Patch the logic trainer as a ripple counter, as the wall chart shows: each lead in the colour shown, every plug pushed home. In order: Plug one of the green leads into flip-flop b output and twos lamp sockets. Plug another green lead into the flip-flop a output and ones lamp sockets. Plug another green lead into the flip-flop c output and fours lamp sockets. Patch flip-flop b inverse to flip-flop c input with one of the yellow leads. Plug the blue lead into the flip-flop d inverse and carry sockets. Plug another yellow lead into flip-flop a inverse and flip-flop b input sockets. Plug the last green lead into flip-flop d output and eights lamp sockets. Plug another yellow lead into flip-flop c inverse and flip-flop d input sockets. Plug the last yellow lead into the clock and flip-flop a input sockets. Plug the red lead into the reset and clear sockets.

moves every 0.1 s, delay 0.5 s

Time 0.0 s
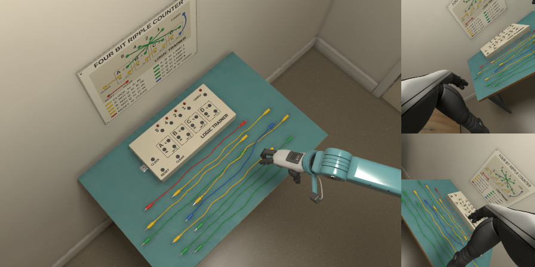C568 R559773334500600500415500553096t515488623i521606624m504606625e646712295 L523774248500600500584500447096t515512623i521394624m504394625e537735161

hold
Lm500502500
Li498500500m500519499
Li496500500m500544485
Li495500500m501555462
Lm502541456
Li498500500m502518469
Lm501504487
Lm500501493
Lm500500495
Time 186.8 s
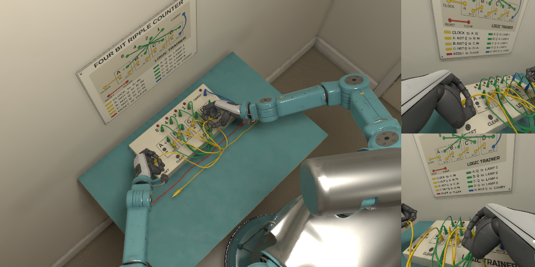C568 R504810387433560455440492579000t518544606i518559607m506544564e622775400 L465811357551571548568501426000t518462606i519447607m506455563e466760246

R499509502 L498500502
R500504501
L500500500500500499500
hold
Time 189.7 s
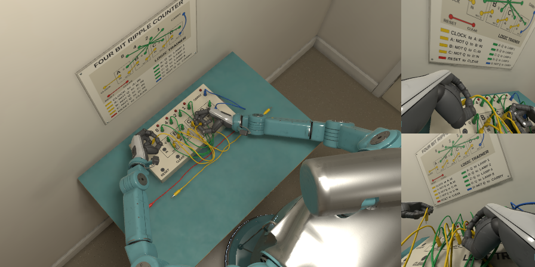C568 R496826389417535456446473580000t517544606i518559607m506544563e616799375 L463809373559557556569500428000t518462606i519447607m506455563e469768259

R506501508498501491500
R504504506501501491500e497480517
R503506504504501488500
R503505504504501489500
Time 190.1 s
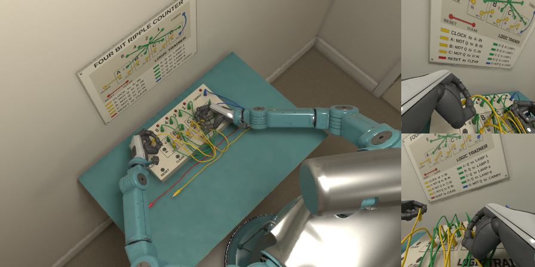C568 R498824393423546456445485582000t517544606i518559608m506544563e618793384 L463809373559557556569500428000t518462606i519447607m506455563e469768259

R502503502502500494500
hold
hold
hold
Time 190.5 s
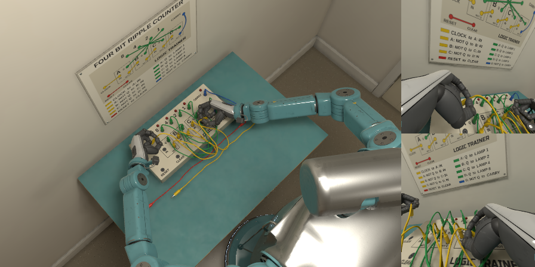C568 R500825395430558458444493583000t517544606i518559608m506544563e618783394 L463809373559557556569500428000t518462606i519447607m506455563e469768259

R500491501499500501500
R499482500498500502500
R495483498497500505500
R492489495495499508500
R491493494494499510500
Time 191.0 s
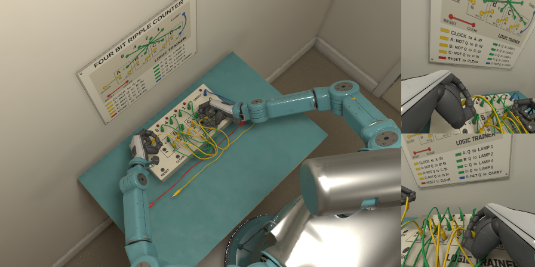C568 R501826396434564460444494583000t517544606i518559608m506544563e616778397 L463809373559557556569500428000t518462606i519447607m506455563e469768259

R490493495494500511500
R490494495494500510500
R491495495494499509500
R493496496495500508500
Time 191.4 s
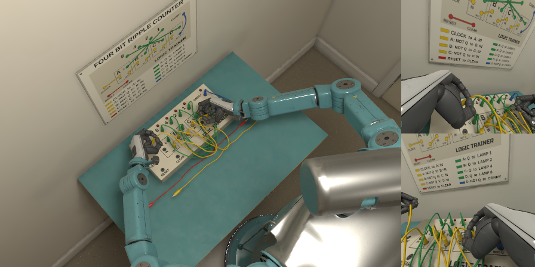C568 R500821396432561459444494583000t517544606i518559608m506544563e617777398 L463809373559557556569500428000t518462606i519447607m506455563e469768260

R496497497497500506500
hold
hold
hold
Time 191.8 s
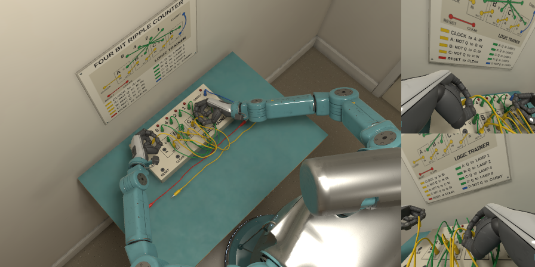C568 R495817393424545452444494583000t517544606i518559608m506544563e616785392 L463809373559557556569500428000t518462606i519447607m506455563e469768259

hold
hold
R501507496504500505500
R504514492507499510500
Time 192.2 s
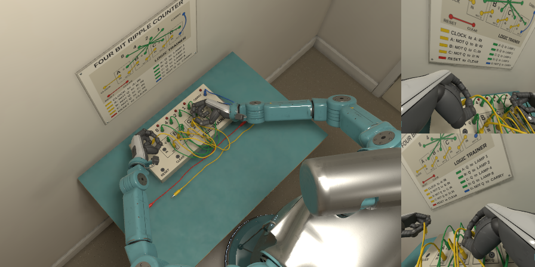C568 R494816392422537450444493583000t517544606i518559608m506544563e615787390 L463809373559557556569500428000t518462606i519447607m506455563e469768259

R506519491509499511500
R506518493509500511500 L500500500
R504515496505500507500
R502511500
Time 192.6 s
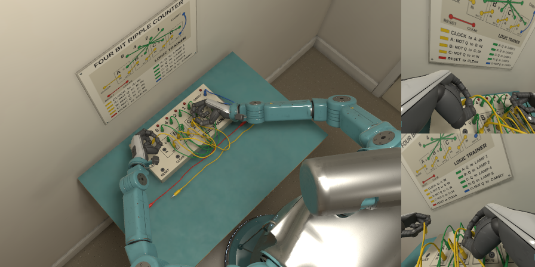C568 R494816392421537451445492583000t517544606i518559608m506544563e616790387 L463809373559557556569500428000t518462606i519447607m506455563e469768259

R501507502
R500506503
R500504502
hold
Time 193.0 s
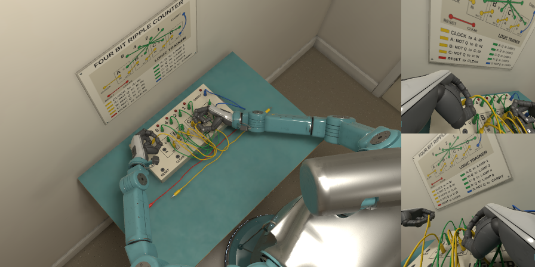C568 R496822389417531454446475580000t517544606i518559608m506544563e616799375 L463809373559557556569500428000t518462606i519447607m506455563e469768259

hold
R501500503499500499500
R503499505498500497500
R504496508498502492500
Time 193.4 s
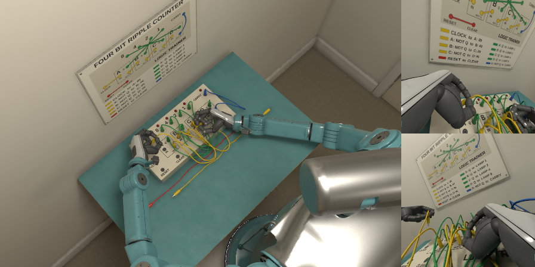C568 R496826389416529454446473580000t517544606i518559608m506544563e615800373 L463809373559557556569500428000t518462606i519447607m506455563e469768260

R506494510499503486500
R507494512499502483500
R508496512499502483500
R507500510499502486500
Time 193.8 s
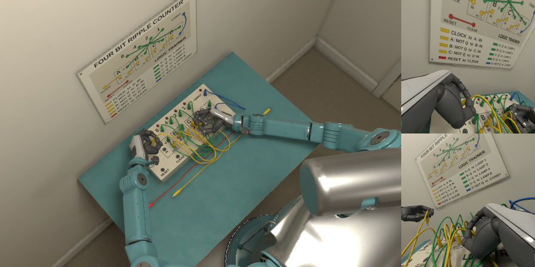C568 R496826389416529454446473580000t518544606i518559608m506544563e615800373 L463809373559557556569500428000t518462606i519447607m506455563e469768260

R506504508500501489500e498475522
R505507506503501488500e494475519
R504508505505501486500e492476517
R503506503504501490500e494485511
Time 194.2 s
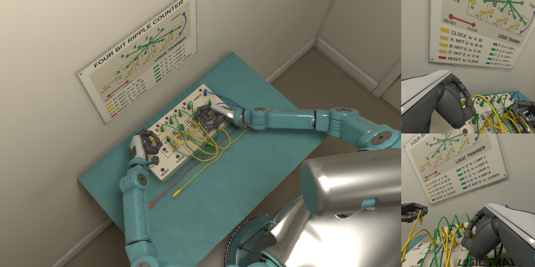C568 R498824393421543455445484582000t518544606i518559608m506544563e619792385 L463809373559557556569500428000t518462606i519447607m506455563e469768260

Re498494505
hold
hold
R502503502m500501499
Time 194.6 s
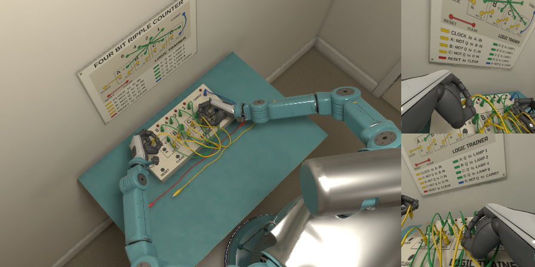C568 R501825396429557458444493583000t518543606i518559607m506544563e618781395 L463809373559557556569500428000t518462606i519447607m506455563e470768260

R500500502500501499500t500502498i501496498m500500502
R499499504503503493500t499495500i500499500m500500506
R498497505507505487500t500490502i500502501m500499510
R498497504508505483500t499490502m500499508
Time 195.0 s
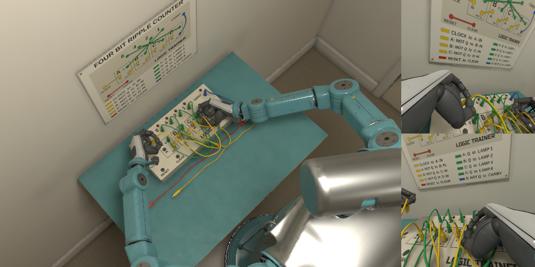C568 R501825396434563460444494583000t518543606i518560607m506544563e616777398 L463809373559557556569500428000t518462606i519447607m506455563e469768260

R499498502508505482500t500493500i499504501m500500505
R500498501508505482500t500497499
R500499500508506482500t500504499i500498500e474484501
R500500500507506482500i500495500
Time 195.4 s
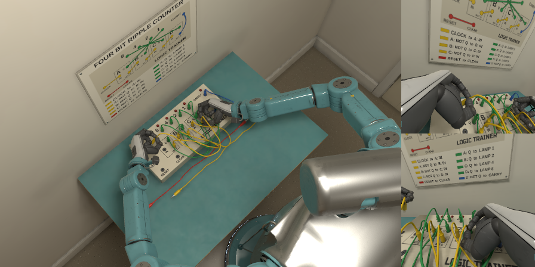C568 R500825397437569464446495584000t518540606i518559607m506544567e614776399 L463809373559557556569500428000t518462606i519447607m506455563e469768260

R499501500507505482500
R499501499506504482500t500503500i501495500
R499500499506504483500i501495500
R499500500504503489500t500502500
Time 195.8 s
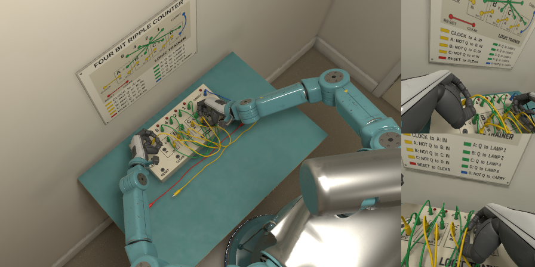C568 R501825398455587478452497587005t518532606i518561608m506544574e606768401 L463809373559557556569500428000t518462606i519447607m506455563e469768260

R499502500t500500499i500498499
R500508499t501504497i501495497m500500498
R501514498t501508496i501492496m500500497
R502517498t501509496i501492496m500500497e500505497
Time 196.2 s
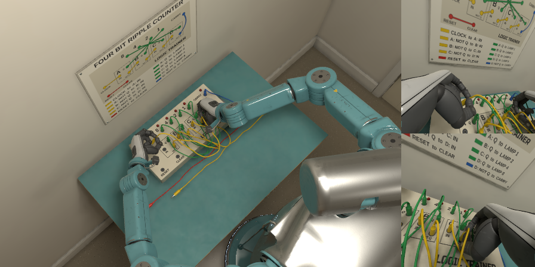C568 R501825398478597490458500591000t518537607i519555608m506544574e593763399 L463809373559557556569500428000t518462606i519447607m506455563e469768260

R502520497m500500497
R502520497m500500497
R502521496m500500497
R502521496
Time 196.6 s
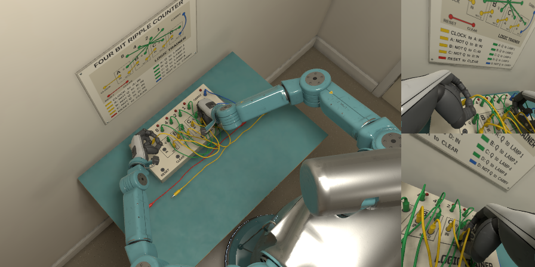C568 R501826399484599494460499592000t518537606i519553607m506544573e589762397 L463809373559557556569500428000t518462606i519447607m506455563e469768260

Rm500500497
hold
hold
R501511499499500499500t501507499i501493499m500500499
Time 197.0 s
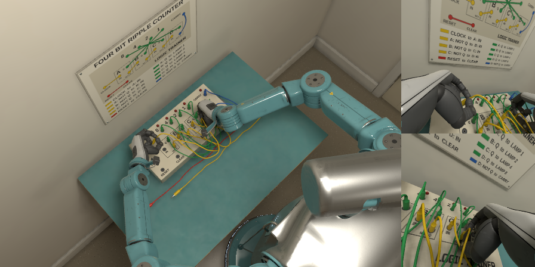C568 R502828398483598494460498592000t518537605i519553606m507544569e589763396 L464808373559557557569500428000t518462606i519447607m506455563e470768260

R501502501500500500500t500503500i500498500m500500502
R500499501t500498502i499505502m500500505
R501497501t500496501i499508501m500500504 L501499502
R503487502i499509501 L511494509501500500500
R507477505499498501500i499507501m500500502 L523490517502501500500
R514471511496494504500i499505501e526482518 L533489525502502500500
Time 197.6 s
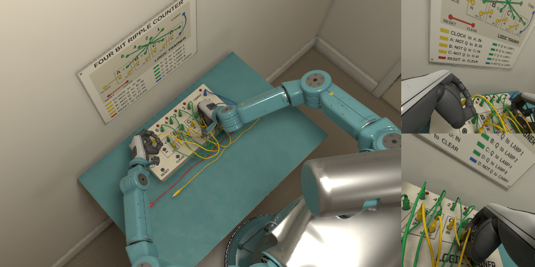C568 R502828398482598494460498592000t518537604i519553606m507544566e589763397 L463809373559557557569500428000t518462606i519447607m506455563e470768260

R521472517495490505500i500500501m499500504e539480522 L539492530502502500500
R525483525493488506500i500498500e546486519 L542495532502502500500
R526495531492486507500e548492514 L542499532502502499500
R526500535493485508500m500500501e545494509 L541500532503502499500
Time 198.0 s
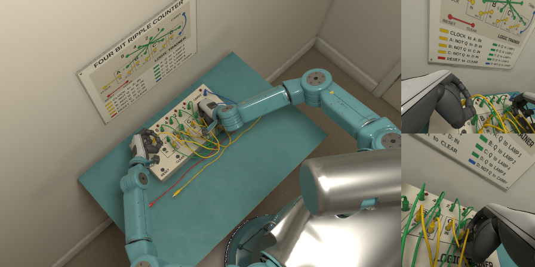C568 R502825399483598495460498592003t517534606i518559607m507544570e590762398 L465808374559557557569500428000t518462606i519447607m506455563e469768260

R526501535493486508500e538492506 L541501531503502500500
R524504532493487507500 L539501529503501500500
R523506530494487506500 L535501527502501500500
R521510530495488506500 L531503524502501500500
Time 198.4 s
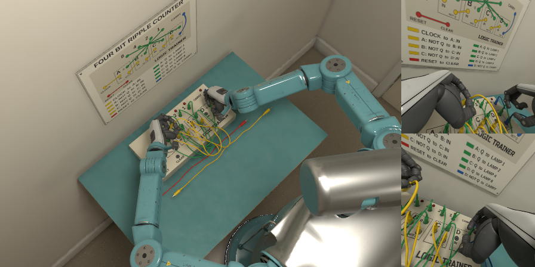C568 R510815406478596485448501586005t517533606i518562608m506544573e605755406 L481804387561555557567502426000t518462606i519447607m506455563e470766270

R520515529495490506500 L527507521502501500500
R519520527495490506500e501531491 L522513517502501499500
R519524525495490505500 L514521511
R518526522496491505500 L506528505
